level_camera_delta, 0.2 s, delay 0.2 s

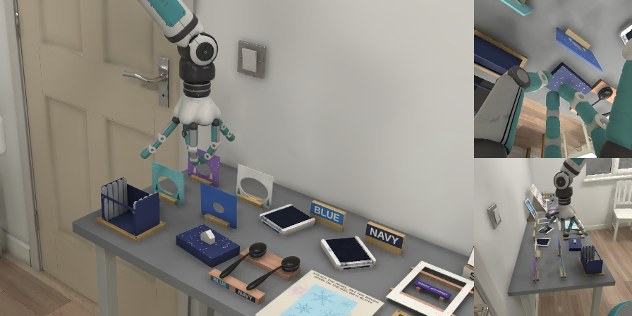R -66 600 1325, 1 100 -2, 51 -2 -86, 14, tips 0 -15 147, 113 -37 129, 9 12 147, -9 12 147, -110 -36 131. Camera 772, 2 41 91, 100 -4 0

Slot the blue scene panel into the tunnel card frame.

R536529501502583501501t500500500i500500500m499499500r501499500l497499497
